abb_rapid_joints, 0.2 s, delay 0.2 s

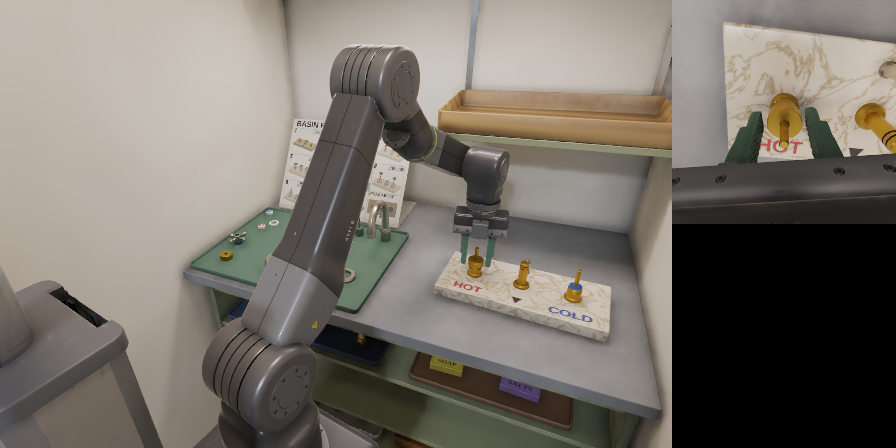R joints 5 46 71 0 63 159, 627 -110 70, -1 0 -100, 28 -96 -1, 42. Torso joints 438. Camera -201 -345 609, 70 53 -47, 58 -81 -6
MoveAbsJ [4.5,46.1,70.8,0.2,63.4,158.9], vmax, fine, tool0;
g_MoveTo 41.7;
Set_torso [438.2];

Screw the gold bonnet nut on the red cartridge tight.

MoveAbsJ [4.5,46.1,70.9,0.0,63.2,105.6], vmax, fine, tool0;
